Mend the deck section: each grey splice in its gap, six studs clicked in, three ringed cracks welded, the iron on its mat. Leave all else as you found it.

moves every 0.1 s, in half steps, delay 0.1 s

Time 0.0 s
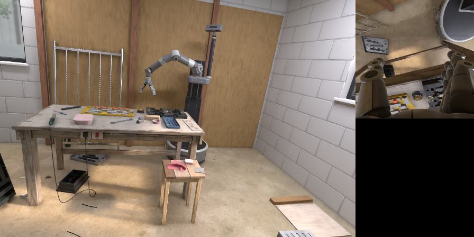C516 R407606879500600500599500486152t500408676i530590678m500590678r470590678e485483849

hold
Ri500503499r500503499
Ri500513494r500513494
Ri500520490r500520490
R501500498i500528482r500528482
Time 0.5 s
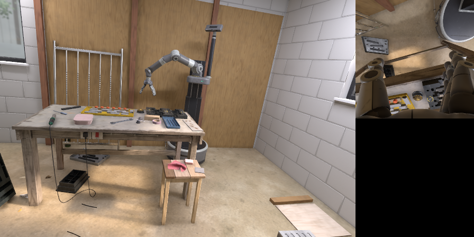C516 R407606879500600500599500486152t500408676i530597676m500590678r470597676e485483849

Ri500522485r500522485
Ri500515489r500515489
R499500502i500508494r500508494
hold
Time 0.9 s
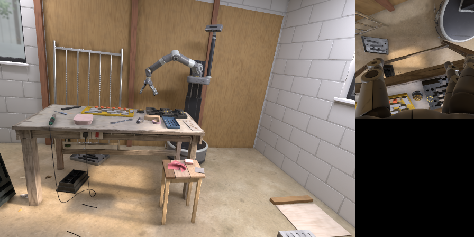C516 R408606879500600500599500486152t500407676i530623659m500590678r470623659e485483849

Rt500501500m500499500
R509492489500492500500t500509500m500491500
R525482475502478501500t500512500m500488500
R540468457503464502500t500511500m500489500
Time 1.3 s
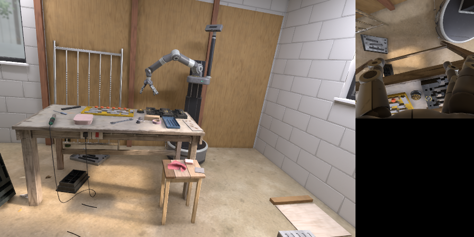C516 R409605877500600500600500490149t500412677i530624658m500585679r470624658e485482848

R552458442504452500500t500509499m500490499
R561452434504446500500t500508499m500489499
R562450433504442500500t500507500m500489500
R563448431506440501500t500507500m500488500
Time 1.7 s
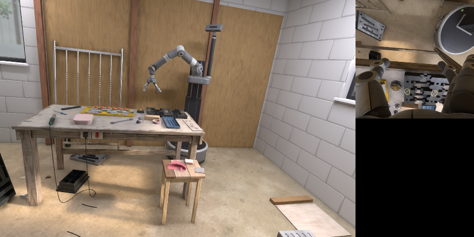C516 R421595865498600502596502528123t500424676i530624658m500570678r470624658e497470843

R565450432506442501500t500507500m500488500
R567452433504442500500t500508500m500488500
R568452434504442500500t500508500m500488500
R570452435503440502500t500508500m500488500
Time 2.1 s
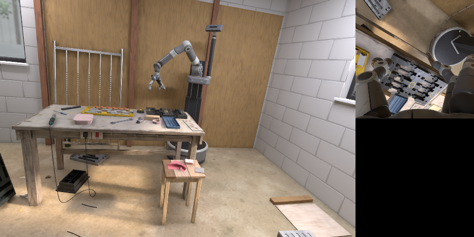C516 R435584850494600504574502568102t500431676i530624658m500557678r470624658e514456841

R574454437503440502500t500509500m500488500
R574454440503440502500t500509500m500488500
R573454442502440504500t500510500m500488500e564444537
R573456442502440504500t500510500m500488500e560448544
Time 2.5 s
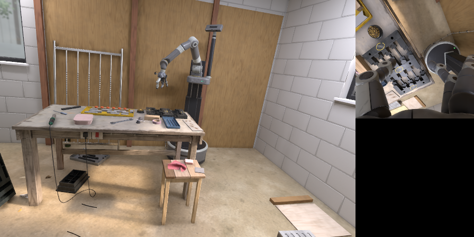C516 R451574836489599503535501594079t500440676i530624658m500543678r470624658e531443845

R574456440502440504500t500510500m500495500
R578458442502440504500t500511500m500495500
R580460446500440504500t500511500m500497500
R581460451498438503500t500512500
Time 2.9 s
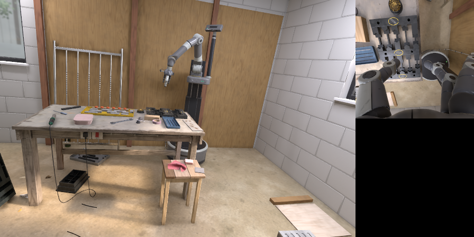C516 R468564822485599498488500599060t500451676i530624658m500534678r470624658e544432855

R585462453498438503500t500512500
R586466454498440503500t500504499m500493499
R588466455498440503500t500511497i500497502m500481495r500497502
R587464457496438502500t500504499i500501499m500497499r500501499
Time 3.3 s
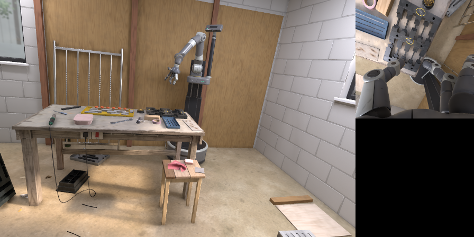C516 R487556812484598489444500583045t500462676i530624658m500530678r470624658e552424868

R587464457497438501500t500503500i500503498m500506501r500503498
R587466457497438501500i500503497r500503497
R591468459497438501500i500503497r500503497
R592470465496440500500
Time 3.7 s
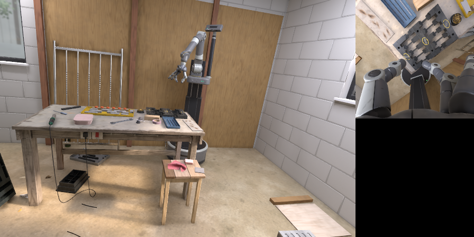C516 R506548802490597480412500547042t500466675i530623658m500531678r470623658e554420880

R593472468494440499500
R593472468494440499500r500501499
R594472466494438499500
R591474466496440500500
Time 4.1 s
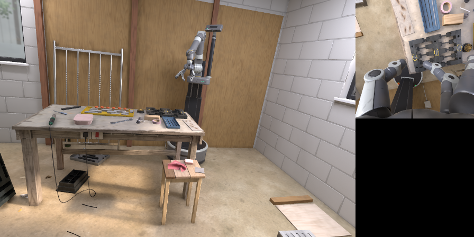C516 R527542794500597474400500501043t500465676i530624657m500532678r470624657e555418887

R584474469497446498500
R568478473497456498500
R549486481497468498500
R528492489498480496500
